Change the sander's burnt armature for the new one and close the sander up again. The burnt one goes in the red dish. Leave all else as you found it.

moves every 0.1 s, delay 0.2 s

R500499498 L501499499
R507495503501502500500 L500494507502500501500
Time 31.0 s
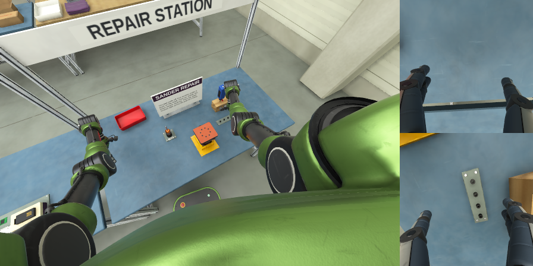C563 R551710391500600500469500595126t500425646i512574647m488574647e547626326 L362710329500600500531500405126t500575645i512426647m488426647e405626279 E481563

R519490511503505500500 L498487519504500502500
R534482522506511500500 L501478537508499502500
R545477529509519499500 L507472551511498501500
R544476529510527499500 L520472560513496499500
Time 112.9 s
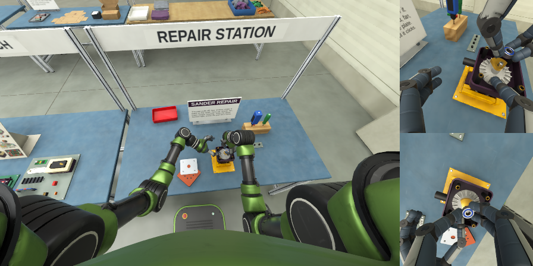C558 R541688342503600496556495417010t500486643i512513646m488514646e553653246 L523699351576558529535500406090t500554646i512447646m488447646e451648270 E496558

R544499526500478500500 L480477481t500489500m500513500
R544500526500477500500 L477475479500500500500t500489500i500512500m500512500
R543501526500477500500 L476477478499498501500t500489499i500512500m500512500
R541506525500477500500 L481483483495494503500t500488500i500512500m500512500
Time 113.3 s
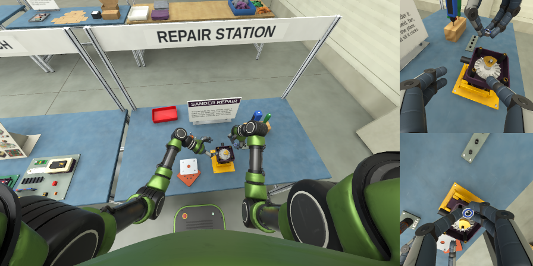C558 R554688349503600496573495432010t500486643i512513646m488514646e553653254 L518693346576558529535501406069t500545646i512458646m488458646e449650264 E496558

R539512523500477500500 L488490489492488505500t500488500i500512500m500512500
R535521521501477500500 L493495494489484507500t500488500i500512500m500512500
R532530520501478500500 L495497495488483507500t500488500i500512500m500512500
R529539517501478499500 L495497495488483508500t500497500i500502500m500502500
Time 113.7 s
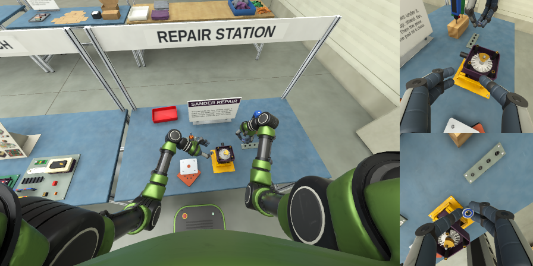C558 R569691358504600497589495454010t500486643i512513646m488514646e558650268 L512688341571563532543497410041t500531646i512472646m488472646e446652256 E496558

R526544515500478499500 L495496495488482508500t500489497i500508498m500508498
R520544511500481499500 L495497495488482508500t500497500i500502500m500501500
R514540508501486500500 L495497496488482508500t500490497i500508498m500508498
R508535504501492500500 L495498496488483508500t500500501i500501501m500501501
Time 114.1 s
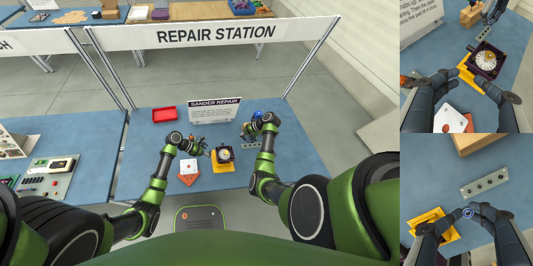C558 R579704364505600498598495479010t500486643i512513646m488514646e563647278 L510688340557575535562489422022t500520644i512481646m488481646e445652251 E496558

R503529501 L495498496489483508500t500495498i500504499m500504499
R501518500 L494498495489482508500t500487495i500511497m500511497
Rt500519491m500478490 L494498495488482508500t500498500i500502500m500502500
R499501499 L494498496488482508500t500506503i500496502m500496502
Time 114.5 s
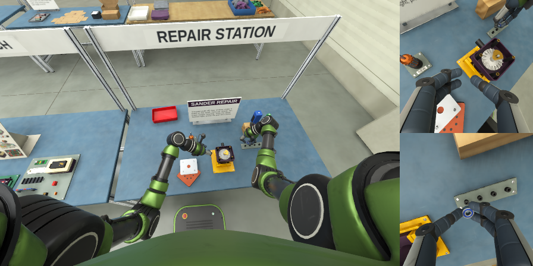C558 R582717366504600499599495489010t500486643i512513646m488514646e567644285 L508687339540585534579487441008t500512642i512487645m488487645e445653248 E496558

L494498497488483508500
L495499497489483508500
L494499497488482508500
L494499496488482508500
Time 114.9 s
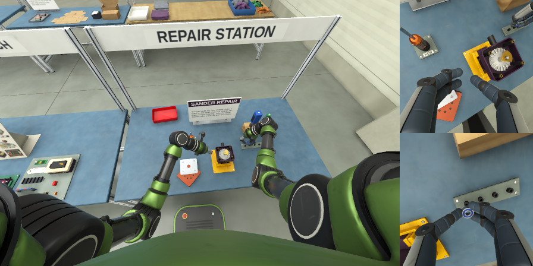C558 R582718366505600499599495488010t500486644i512512646m488514646e567644285 L506687338524593528591488461016t500517645i512484647m488484647e446652249 E496558

L494498497488482508500
L494498497489482508500
L494499497488482508500
L494499496488483508500
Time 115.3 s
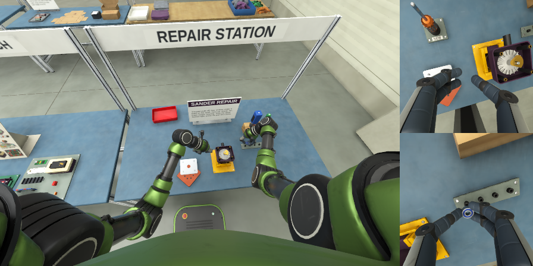C558 R582718366505600500599495488010t500486644i512512646m488514646e567644285 L504687337512598519598492480017t500518645i512483647m488483647e447652251 E496558

L494499497488483508500
L495499497490485507500
L496500498492488506500
L497499498495493503500
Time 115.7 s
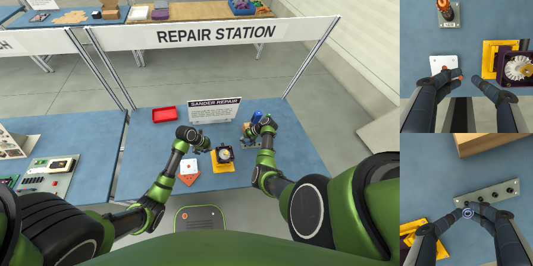C558 R582718366505600500599495488010t500486644i512512646m488514646e567644285 L501687335498600504600502503017t500518645i512483647m488483647e449651256 E496558

hold
hold
hold
hold
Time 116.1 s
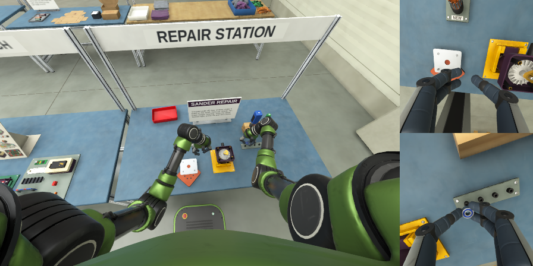C558 R582718366505600500599495488010t500486644i512512646m488514646e567644285 L501687335495600500599505510017t500518645i512483647m488483647e450651257 E496558

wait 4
R499508499499500499500
R499516499499500498500
R499518499
R499514499
R499509499500500499500
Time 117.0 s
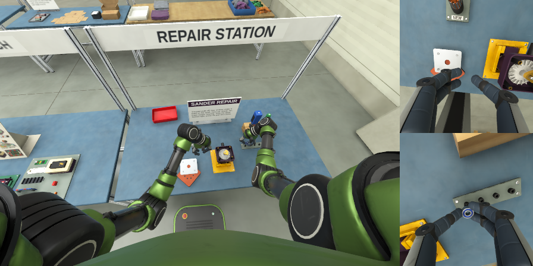C558 R582721366506600498599494488010t500486644i512512646m488514646e567643286 L501687335495600500599505509017t500518645i512483647m488483647e450651257 E496558

R499507499
R499504499
Rt500515494i500487495m500483493
Rt500505498i500496498m500494498
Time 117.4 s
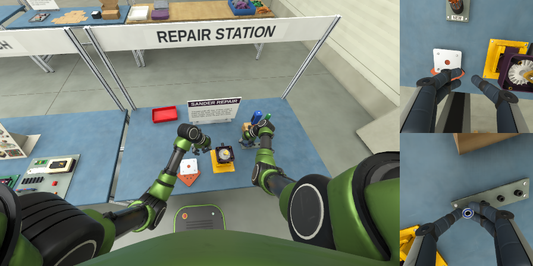C558 R582725366507600498599493488010t500486644i512512646m488514646e567643287 L501687335495600500599505509017t500518645i512483647m488483647e450651257 E496558

Rt500499500i500501500m500501500
Rt500498500i500502500m500502500
Rt500498500i500503500m500503500
Rt500497500i500504500m500504500
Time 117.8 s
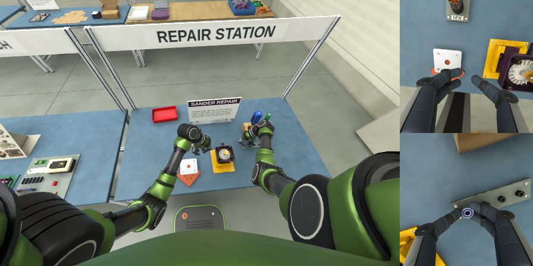C558 R582726366507600498599493488014t500484644i512514646m488515647e567643287 L501687335495600500599505509017t500518645i512483647m488483647e450651257 E496558

Rt500493500i500508500m500509500
Rt500493501m500507500
Rt500496501m500504500
hold
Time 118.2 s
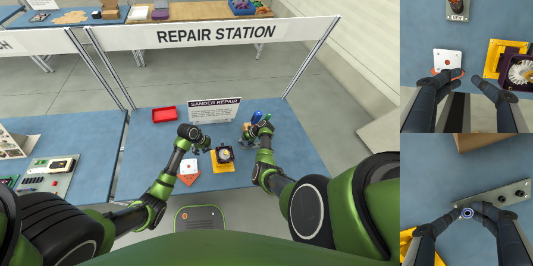C558 R582726366507600498599493488022t500480644i512518646m488519647e567643287 L501687335495600500599505509017t500518645i512483647m488483647e450651257 E496558

Ri500501501
hold
R499498499
R499491499
R499482499t500495500i500504500m500504500
R499469499500503500500
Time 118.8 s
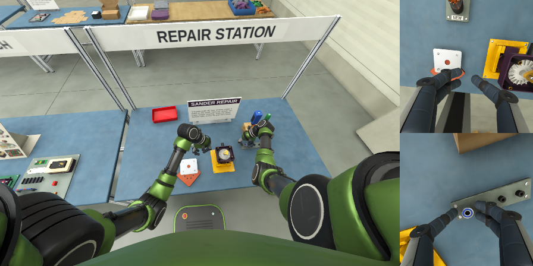C558 R582725366507600498599493488030t500476645i512524647m488523647e567643287 L501687335495600500599505509017t500518645i512483647m488483647e450651257 E496558

R499457499500506501500m500504500
R499445499501510501500
R498437497501512502500
R490434493501514502500
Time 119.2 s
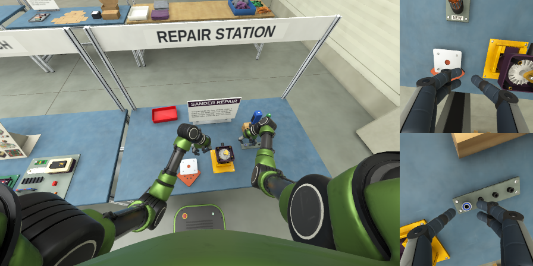C558 R582717366506600498599493486038t500471645i512527647m488527647e566644284 L501687335495600500599505509017t500518645i512483647m488483647e450651257 E496558

R480439486501513502500
R465454477501510501500
R452471468
R444486462
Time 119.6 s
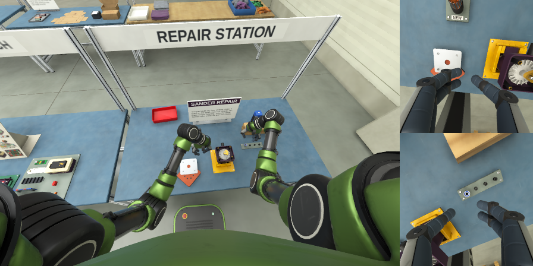C558 R579696364504600499596496471040t500471645i512528647m488528647e564647279 L501687335495600500599505509017t500518645i512483647m488483647e450651257 E496558

R442494461499499500500
R447499465499496501500
R454501470500492501500
R463502476500486501500
